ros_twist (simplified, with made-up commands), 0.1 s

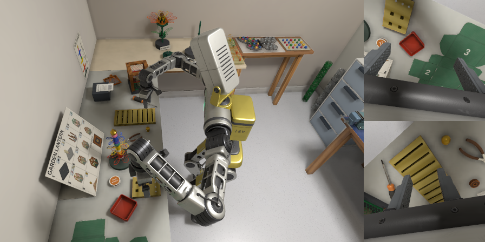R 435 -173 975, 2 -1 -100, 20 98 0, 44. L 334 396 1139, 0 0 -100, -33 94 0, 110. Base. Camera 206 763 1925, 1 -65 -76, -100 -8 5

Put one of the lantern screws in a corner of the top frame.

right_twist: {linear: {x: 0.001, y: 0.004, z: 0.000}, angular: {x: 0.00, y: 0.00, z: 0.00}}
right_gripper: {position: 0.044}
left_twist: {linear: {x: 0.000, y: 0.000, z: 0.000}, angular: {x: 0.00, y: 0.00, z: 0.00}}
left_gripper: {position: 0.110}
cmd_vel: {linear: {x: -0.002, y: 0.000}, angular: {z: 0.56}}
